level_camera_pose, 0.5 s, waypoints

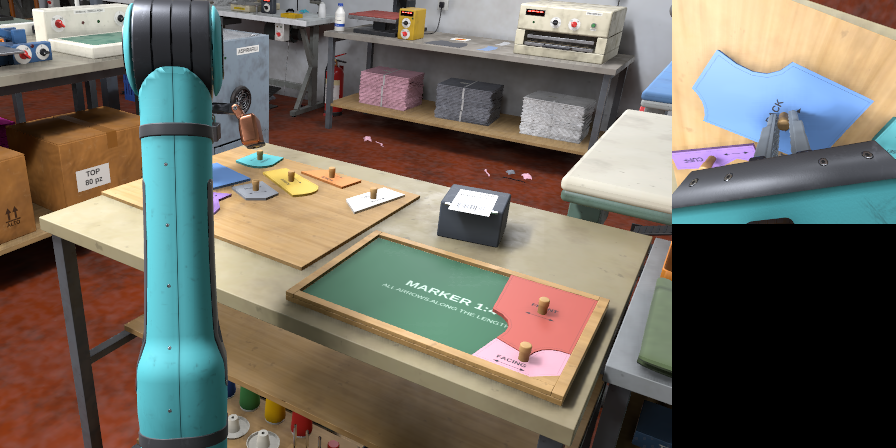R -281 488 1339, 1 100 -1, 9 0 100, 15. Camera 1322, 2 41 91, 100 -5 0
R430622585501600499509500600015

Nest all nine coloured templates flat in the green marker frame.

R434610580500600500493500600000
